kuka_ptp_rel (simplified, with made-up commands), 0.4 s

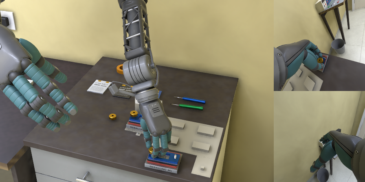R joints 89 41 -74 121 -139 85 -56, 571 -60 1243, 46 52 -72, 81 -58 10, 96, tips 15 -12 123, 21 106 124, 4 106 125, -13 107 122. L joints 66 73 -101 113 40 -31 45, 474 296 846, -1 0 -100, -93 36 1, 26, tips 15 -27 125, 24 -68 125, 6 -68 126, -10 -40 66. Torso joints 401. Base. Camera 966 -362 1547, -54 65 -53, 77 64 -1

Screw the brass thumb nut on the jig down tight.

R: PTP_REL {A1 0.09, A2 0.00, A3 0.08, A4 -0.04, A5 0.13, A6 0.05, A7 -0.09}
L: PTP_REL {A1 -6.24, A2 -6.72, A3 6.44, A4 3.84, A5 -14.66, A6 -30.93, A7 42.44}
L: GRIP(26.2)
SET_torso({t1 -1.0})
